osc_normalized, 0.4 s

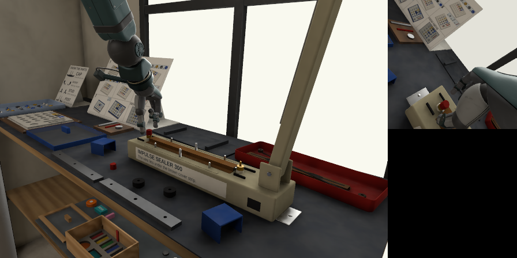R 258 -558 95, 0 0 -100, 31 -95 0, 32, tips 15 15 124, 15 80 125, 6 44 73. Base. Camera -323 -79 310, 63 -72 -28, -75 -66 3

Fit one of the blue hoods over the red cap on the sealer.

[0.266, 0.136, 0.165, 0.030, -0.129, -0.047, 0.05, 0.000, 0.000, 0.000, 0.000, 0.000, 0.000, 0.000, 0.000, 0.000, 0.000, 0.000, 0.000]
